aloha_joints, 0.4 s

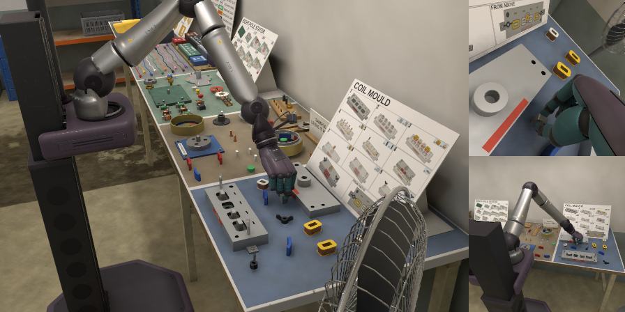R joints 8 56 -34 97 -15 9 71, 485 -357 30, 0 0 -100, 20 -98 0, 0, tips 15 35 125, 16 56 126, 6 43 74, -10 40 65, -21 39 59. Torso joints 694. Base. Camera 46 -1335 706, 26 85 -46, 95 -32 -4
[0.140, 0.986, -0.586, 1.689, -0.267, 0.165, 1.236, 0.00, 0.015, 0.035, 0.125, 0.016, 0.056, 0.126, 0.006, 0.043, 0.074, -0.010, 0.040, 0.065, -0.021, 0.039, 0.059, 0.694, 0.000, 0.000, 0.000]

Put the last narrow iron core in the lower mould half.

[0.144, 0.937, -0.582, 1.702, -0.277, 0.189, 1.214, 0.00, 0.017, 0.054, 0.118, 0.019, 0.039, 0.119, 0.006, 0.044, 0.068, -0.010, 0.040, 0.061, -0.020, 0.040, 0.056, 0.694, 0.000, 0.000, 0.000]
